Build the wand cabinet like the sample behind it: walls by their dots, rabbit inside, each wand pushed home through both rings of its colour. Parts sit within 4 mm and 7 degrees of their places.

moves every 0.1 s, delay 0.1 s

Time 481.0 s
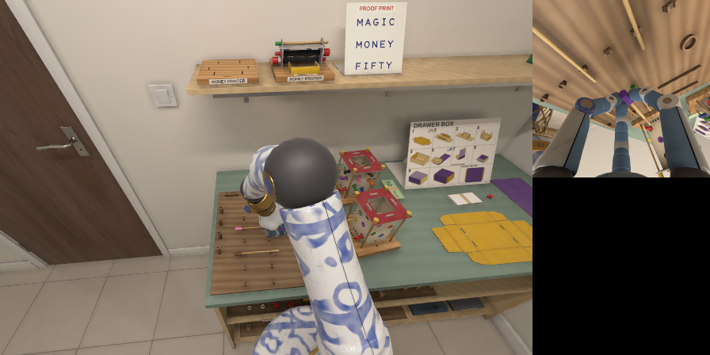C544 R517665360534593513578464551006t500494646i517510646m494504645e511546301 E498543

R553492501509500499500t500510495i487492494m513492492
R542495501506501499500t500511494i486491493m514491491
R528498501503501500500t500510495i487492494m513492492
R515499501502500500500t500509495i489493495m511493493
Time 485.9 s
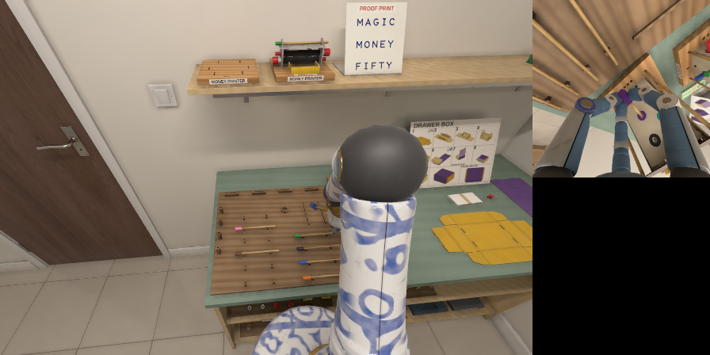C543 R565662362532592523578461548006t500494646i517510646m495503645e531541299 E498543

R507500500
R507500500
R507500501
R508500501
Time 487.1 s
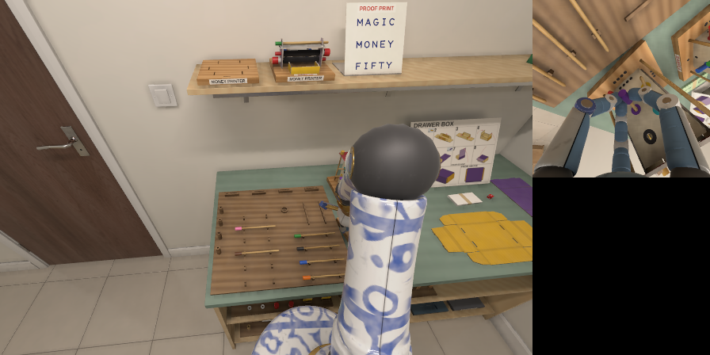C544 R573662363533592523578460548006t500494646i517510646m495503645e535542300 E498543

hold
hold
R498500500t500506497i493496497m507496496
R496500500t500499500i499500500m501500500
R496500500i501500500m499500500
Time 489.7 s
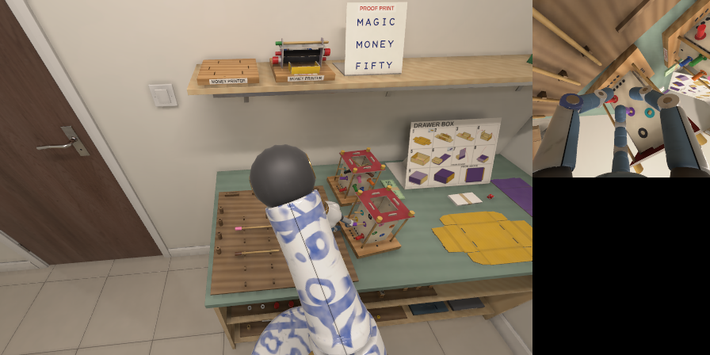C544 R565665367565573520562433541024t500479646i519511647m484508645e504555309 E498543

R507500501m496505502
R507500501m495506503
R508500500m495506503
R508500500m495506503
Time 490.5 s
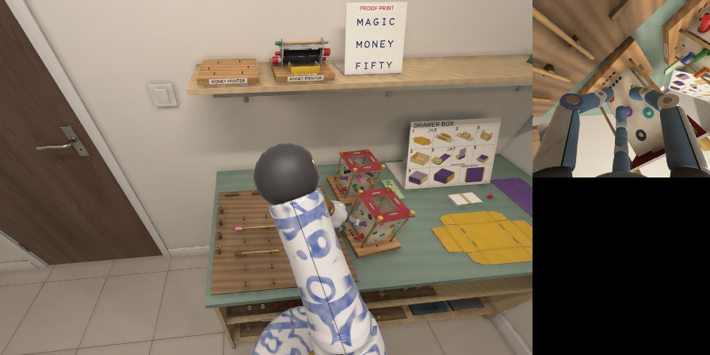C544 R569665368565573520562433541027t500479646i519511647m481511647e505555310 E498543

hold
R492500500500499500500t500499500i501500500m496504501
R481500499498497500500t500495500i504502500m492506501
R470501496494491502500m495503499
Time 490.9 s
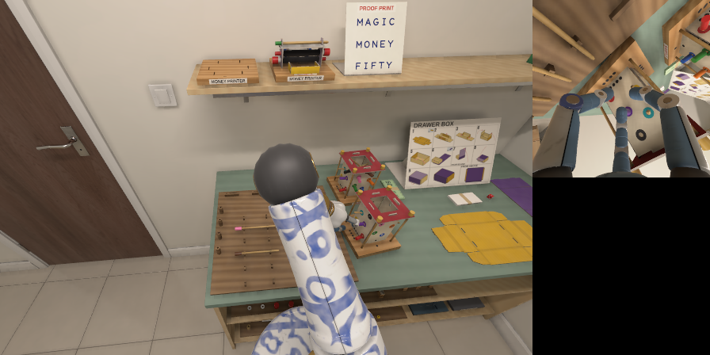C544 R566665368565573520562433542031t500478646i519511647m478514648e504555309 E498543

R464502492489483503500m500499499
R460503487485475503500m502497499
R456504484483470504500
R455505483483467504500
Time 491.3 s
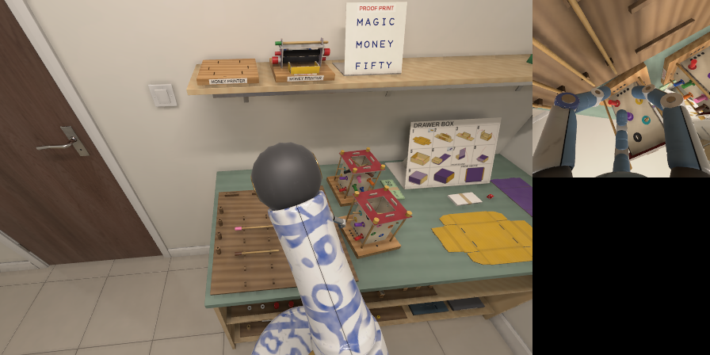C544 R550666364556579525548445569037t500474646i523513647m476514647e506549302 E498543

R458505483484466503500
R460503484485466503500
R464503486487468503500
R478508491492477502500
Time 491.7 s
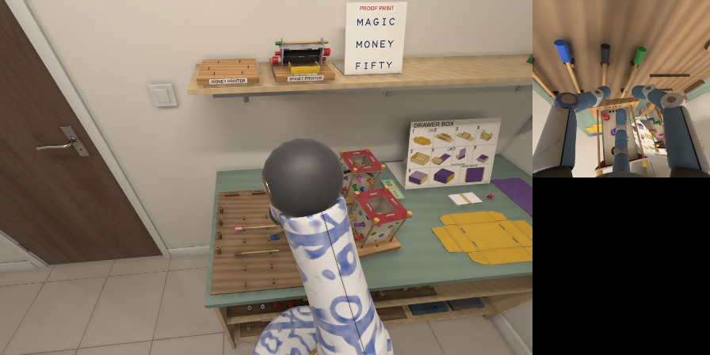C544 R532668357539587530508465593037t500474646i523513647m477513647e510543296 E498543

R490514496496487501500
R496511498498494501500
hold
hold
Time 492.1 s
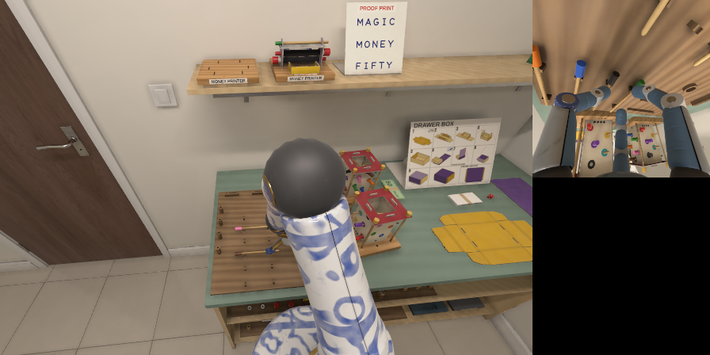C544 R527672355533589531491470595037t500474646i523513647m477513647e509544297 E498543

hold
R501512500
R501522500
R500521501
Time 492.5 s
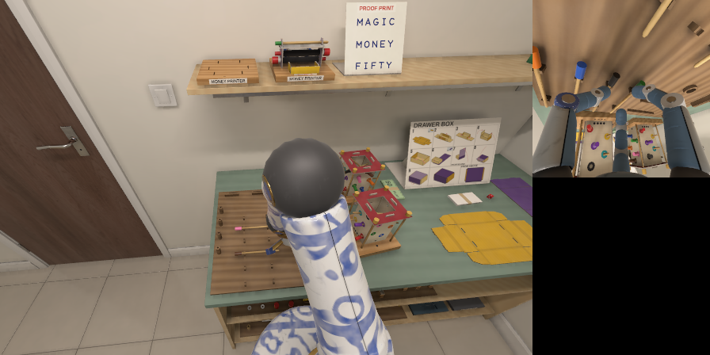C543 R527675355532589531491470595037t500474646i523513647m477513647e504548300 E498543

R500514500
R501506499500499500500
hold
R500501500t500498501
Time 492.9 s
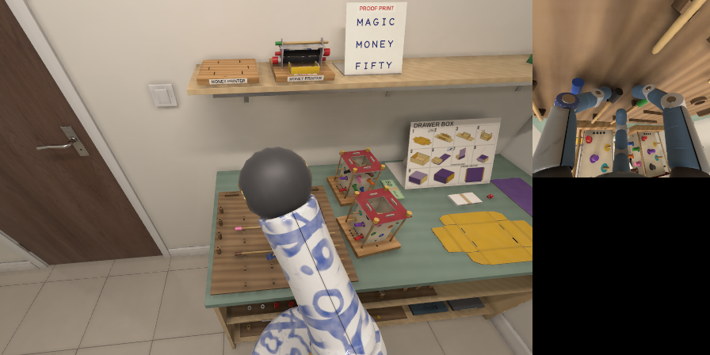C543 R527680355532589531490470595036t500475646i523513647m477513647e500551301 E498543

hold
Rt500500501i497499500m503498500
Rt500503501i495498500m505497500
Rm505497500
Rt500503501i496497500m505497500
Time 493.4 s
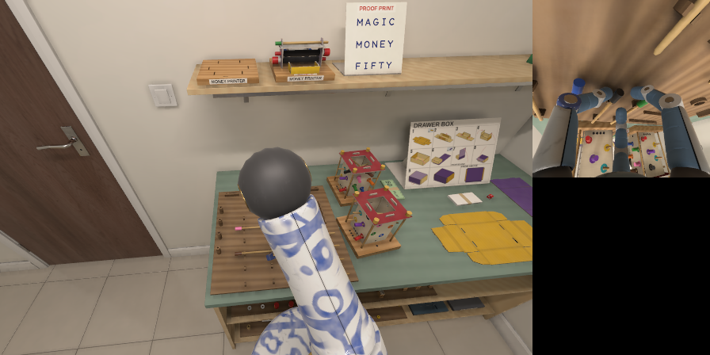C543 R527680354532589531490471595028t500479646i519511647m481511647e500551301 E498543

Rt500498501i496497500m505497500
Ri496497500m505497500
Rt500498500i495497500m505497499
Ri495497499m506497499
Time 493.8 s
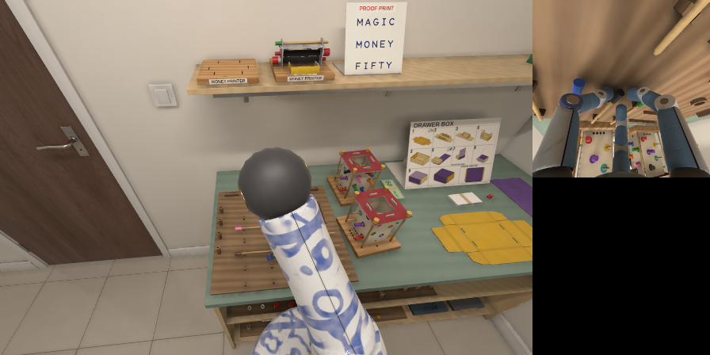C543 R527680354532589531490471595020t500479646i515508647m486508647e500551301 E498543

Ri495497500m505497500
Ri495498500m504498500
Ri496498500m504497500
Ri495497500m505497500
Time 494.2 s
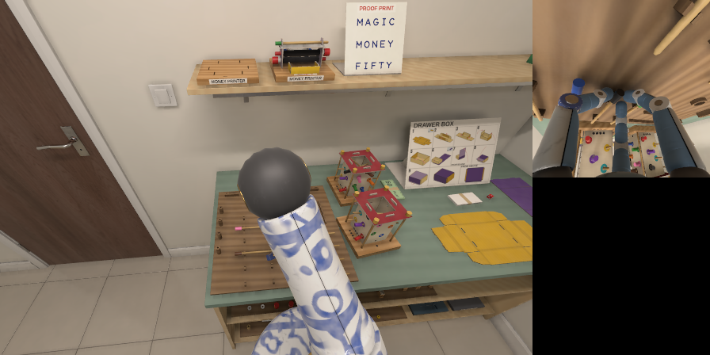C543 R527681355532589531490471595012t500478646i509505647m491505647e500551301 E498543

Ri495497500m505497500
Ri499499500m502499500
Rt500500501i499499498m501499498
hold
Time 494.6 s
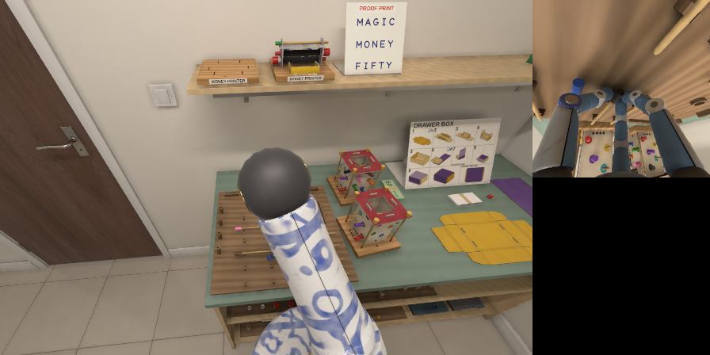C543 R527680355532589531490470595010t500478646i508504647m493504647e500551301 E498543

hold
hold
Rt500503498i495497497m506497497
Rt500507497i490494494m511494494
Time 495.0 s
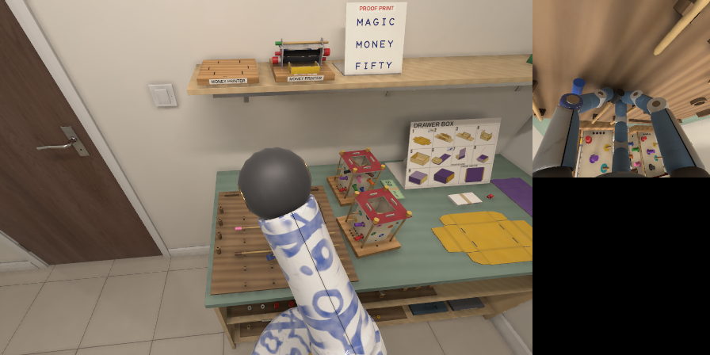C543 R527680354532589531490471595009t500479646i507504646m493504646e500551301 E498543

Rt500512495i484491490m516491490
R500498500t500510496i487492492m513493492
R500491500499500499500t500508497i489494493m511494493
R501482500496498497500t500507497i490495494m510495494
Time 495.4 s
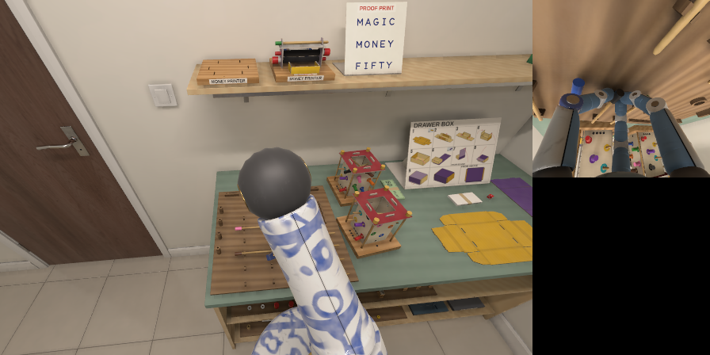C544 R527679354533589531490471595006t500480646i506503646m495502646e502550301 E498543

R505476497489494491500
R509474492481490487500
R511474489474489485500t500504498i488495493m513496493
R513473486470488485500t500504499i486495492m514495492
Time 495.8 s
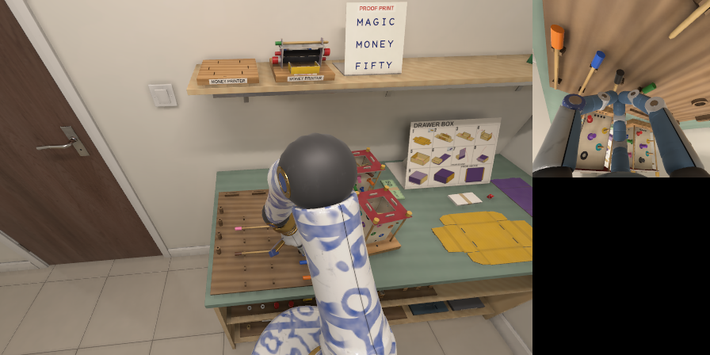C543 R531668351545588514475498597001t500486643i506500645m495499645e515545301 E498543

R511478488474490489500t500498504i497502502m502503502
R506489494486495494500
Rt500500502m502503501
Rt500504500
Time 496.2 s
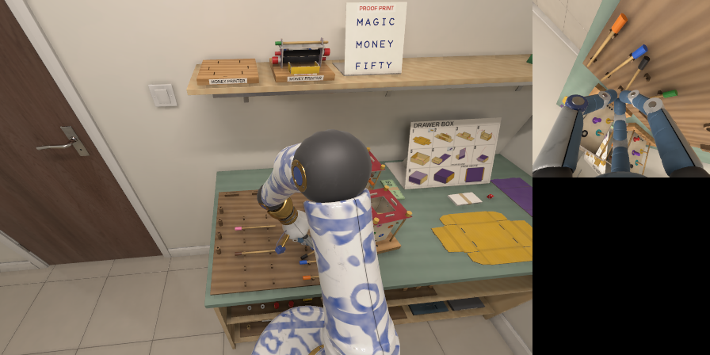C544 R534663347554584498467523592004t500484647i507502648m494502648e518545302 E498543

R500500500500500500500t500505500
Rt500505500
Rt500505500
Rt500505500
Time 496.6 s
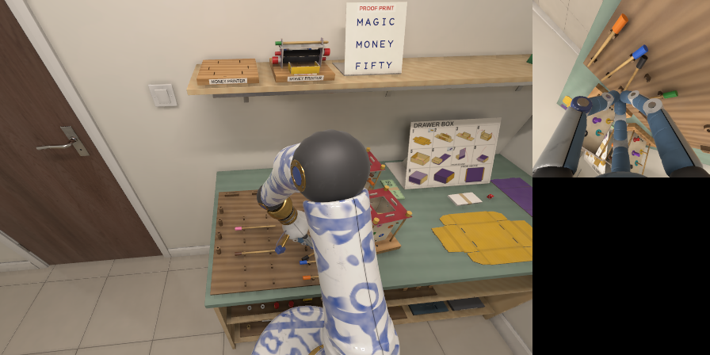C544 R534663347554584498467523592000t500490647i506503648m493502648e518545303 E498543

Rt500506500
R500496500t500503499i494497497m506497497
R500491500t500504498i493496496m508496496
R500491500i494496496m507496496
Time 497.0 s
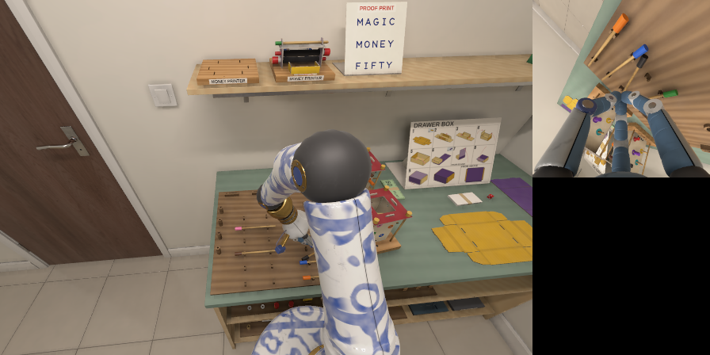C544 R534661347554584498467523592000t500492648i506504648m494503648e518544301 E498543

R500495500t500505498i493496496m507496496
Ri493496496
hold
Rt500504497
Ri494496496
Rt500499500i498499499m502499499
Rt500483505i517509505m483510505
Rt500454507i539522506m461523506
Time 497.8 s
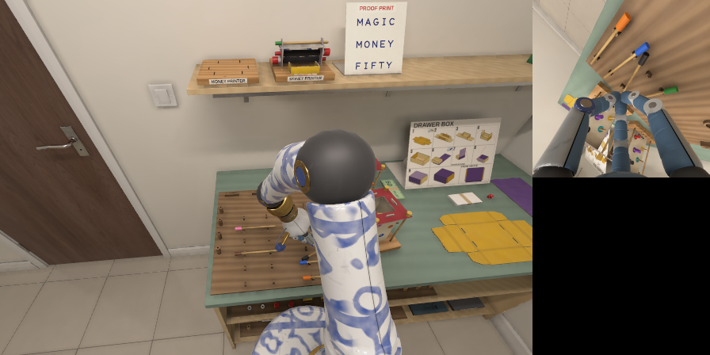C544 R534660348554584498467523592001t500490647i507504648m493503648e518544301 E498543

Rt500438501i554531501m446531501
Ri550529494m450529494
Rt500471494m469519493
Rt500485495i516510494m484510494
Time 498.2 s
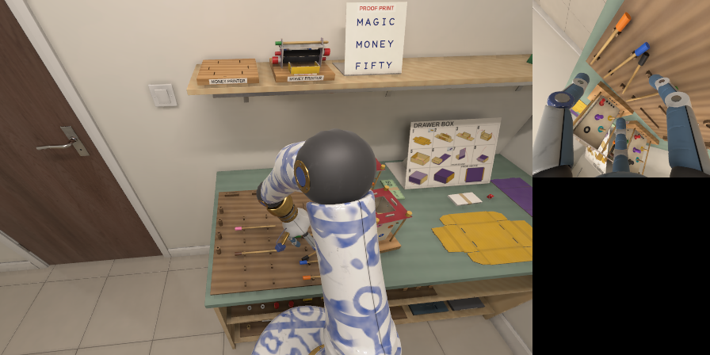C544 R534660348554584498467523592125t500429651i561535651m439535651e518544301 E498543

Rt500490496
hold
Rt500500499i500500499m500500499
R507502500500499503500t500512500i495497500m505497500
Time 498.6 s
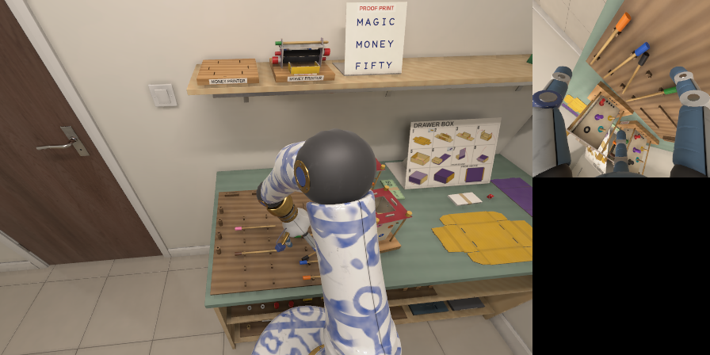C544 R534660348554584498467523592142t500417646i571541647m429541647e518544301 E498543

R516506501500498508500t500514500i490494500m510494500
R527512502499497516500t500512500i489494500m510494500
R536516502499496524500t500507500i490494500m510495500
R540517503499495527500t500505500i490494500m510495500
